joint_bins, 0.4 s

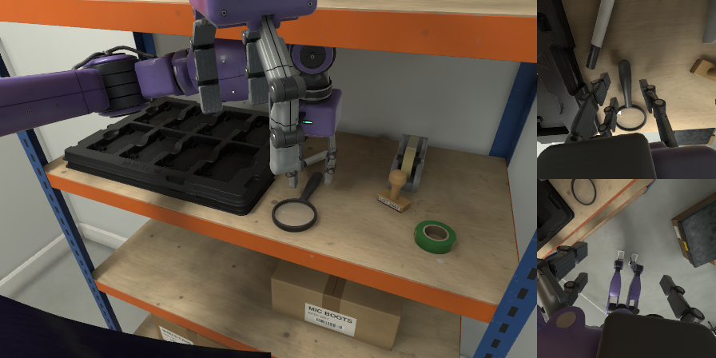R joints 141 44 -73 98 -65 97 -92, 480 91 286, 0 0 -100, 0 -100 0, 128. L joints 79 68 -34 84 71 -100 79, 668 341 46, 6 7 -100, 78 -62 0, 50. Torso joints 376. Camera 388 -208 445, 27 78 -56, 94 -35 -4

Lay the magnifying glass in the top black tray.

128 128 128 128 128 128 128 255 124 126 127 126 125 134 127 100 128
